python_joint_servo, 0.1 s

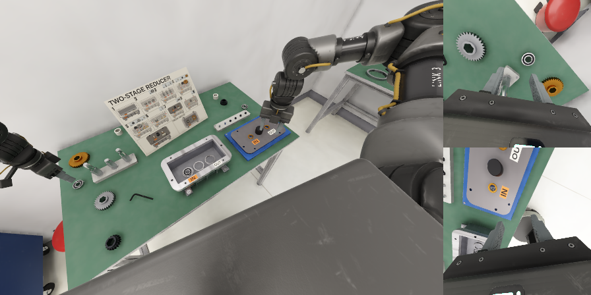R joints 112 56 -121 122 -73 4 16, 431 -379 190, 0 0 -100, -68 -73 0, 57. L joints 98 43 -126 72 -63 15 -108, 580 458 112, 0 -1 -100, 75 66 -1, 55. Torso joints 801. Base. Camera 117 -27 665, 53 -22 -82, -38 -92 0
right.servo_j([1.963, 0.976, -2.117, 2.123, -1.275, 0.074, 0.275])
right.gripper.move(0.057)
left.servo_j([1.716, 0.752, -2.192, 1.264, -1.094, 0.261, -1.881])
left.gripper.move(0.055)
torso.move(0.801)
base.move(0.000, 0.000, 0.000)

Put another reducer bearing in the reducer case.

right.servo_j([1.962, 0.976, -2.117, 2.122, -1.275, 0.073, 0.274])
left.servo_j([1.681, 0.730, -2.172, 1.113, -1.121, 0.302, -1.982])
